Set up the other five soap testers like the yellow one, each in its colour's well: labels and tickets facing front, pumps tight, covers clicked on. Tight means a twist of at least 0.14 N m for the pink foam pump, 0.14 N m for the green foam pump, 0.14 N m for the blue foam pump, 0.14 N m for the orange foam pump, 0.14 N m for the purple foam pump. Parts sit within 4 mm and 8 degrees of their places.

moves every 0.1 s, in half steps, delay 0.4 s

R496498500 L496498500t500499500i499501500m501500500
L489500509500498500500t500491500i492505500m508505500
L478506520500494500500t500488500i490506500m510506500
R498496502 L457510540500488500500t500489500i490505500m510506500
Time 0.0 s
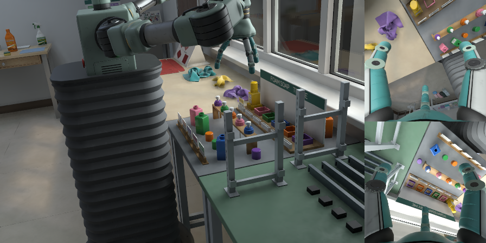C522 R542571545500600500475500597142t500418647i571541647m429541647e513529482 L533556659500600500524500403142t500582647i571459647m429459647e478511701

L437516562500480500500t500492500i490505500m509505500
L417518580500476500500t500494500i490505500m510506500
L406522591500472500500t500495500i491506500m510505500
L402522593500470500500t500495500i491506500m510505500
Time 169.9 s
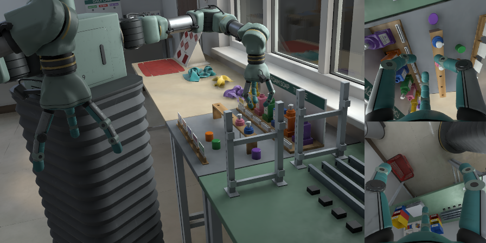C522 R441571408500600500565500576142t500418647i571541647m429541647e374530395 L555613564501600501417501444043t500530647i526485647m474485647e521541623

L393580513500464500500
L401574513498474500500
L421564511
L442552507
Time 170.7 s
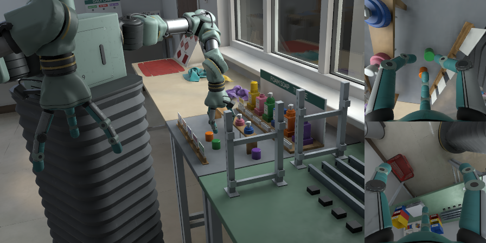C522 R441571408500600500565500576142t500418647i571541647m429541647e374531395 L520637568500600500450500414043t500530647i526485647m474485647e514546630

L498500500
hold
hold
hold
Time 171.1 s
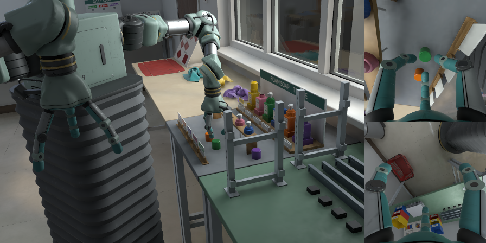C522 R441571408500600500565500576142t500418647i571541647m429541647e374531395 L518640568500600500450500413043t500530647i526485647m474485647e515547629

L500512500500500498500
L500526498
L500538498
L500540500e520510474
L498536500
L500526500
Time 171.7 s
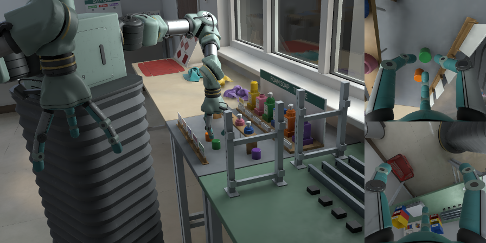C522 R441571408500600500565500576142t500418647i571541647m429541647e374530395 L518642568500600500450500413043t500530647i526485647m474485647e515547629

L498516500
hold
hold
hold
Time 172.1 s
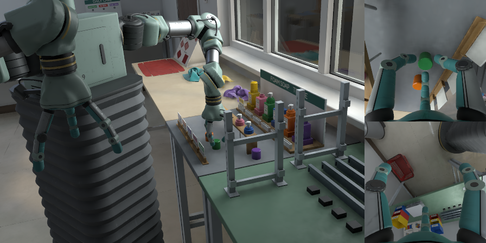C522 R441571408500600500565500576142t500418647i571541647m429541647e374530395 L518649568500600500450500413043t500530647i526485647m474485647e518549625

Lt500495500i496502500m504502500
Li495503500m505503500
Lt500494500
Lt500494500i495503500m505503500
Lt500495500i495503500m505503500
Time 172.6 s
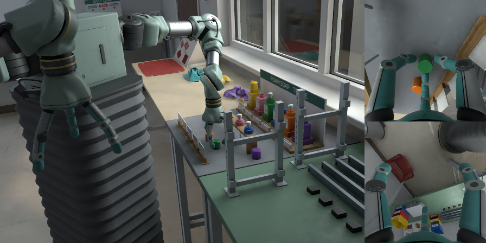C522 R441571408500600500565500576142t500418647i571541647m429541647e374530395 L518651568500600500450500413043t500530647i526485647m474485647e519550624

Lt500499500i498502500m502501500
Lt500489495i486509493m515508493
Lt500477488i472516482m528516482
L498494500t500469481i464520471m536521471
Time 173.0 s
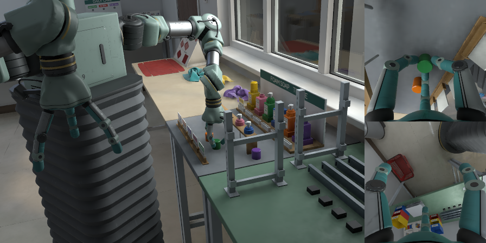C522 R441571408500600500565500576142t500418647i571541647m429541647e374530395 L518651568500600500450500413031t500523647i520488647m479488647e519550624

L498476500t500471482m534521473
L498452500
L498428500t500472483i465519473
L500414502500498500500
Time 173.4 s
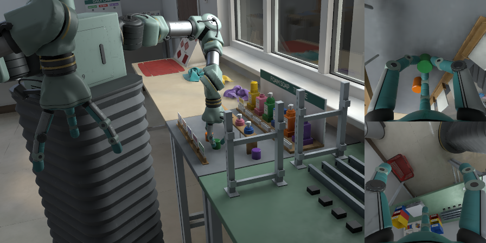C522 R441571408500600500565500576142t500418647i571541647m429541647e374530395 L518650568500600500450500413026t500520646i519490646m482489646e519550624

L509406509500484500500
L522402520500464500500
L544404538500434500500
L563408553500406500500
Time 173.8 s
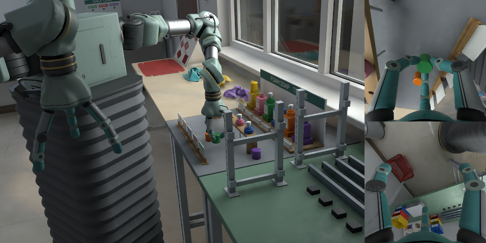C522 R441571408500600500565500576142t500418647i571541647m429541647e374530395 L518640568500600500451500413026t500520646i519489646m482489646e516546629

L578416563500386500500e448492543
L582426569500376500500e457500534
L587440571498370500500e470504523
L587454571500370500500e481502514
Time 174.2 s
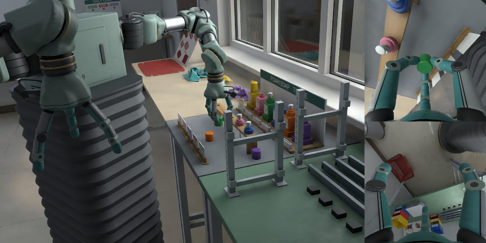C522 R441571408500600500565500576142t500418647i571541647m429541647e374530395 L523626572500600500474500404026t500520646i519489646m482489646e509543635

L587470571500370500500e492504505
L587482571500370500500
L587492571500370500500
L587496571500370500500
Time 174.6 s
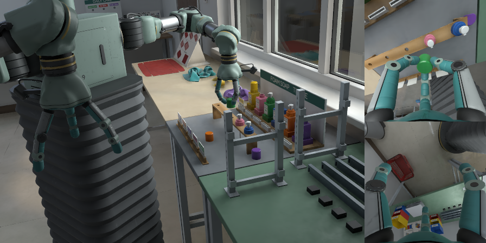C522 R441571408500600500565500576142t500418647i571541647m429541647e374531395 L538614584500600499547499411026t500520646i519489646m482489646e501542642

L587498571502370500500
L587502571502370500500
L586504569502370500500
L584504569500370500500
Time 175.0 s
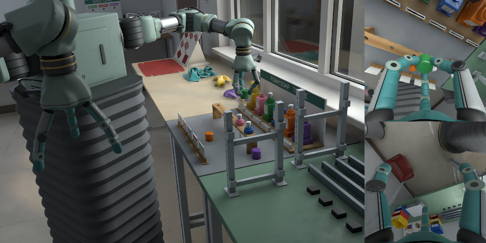C522 R441571408500600500565500576142t500418647i571541647m429541647e374530395 L553611596500600499596500471026t500520646i519489646m482489646e500543643

L582504567500376500500
L576504562500384500500t500473484i464519473m533522473
L559504549502408498500
L541502535502434498500
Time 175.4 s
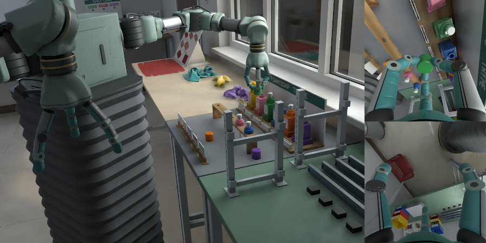C522 R441571408500600500565500576142t500418647i571541647m429541647e374530395 L568612609499600499588501547026t500520646i519489646m482489646e504542640

L520500520502464498500
L507500509
L500500502
L498500500
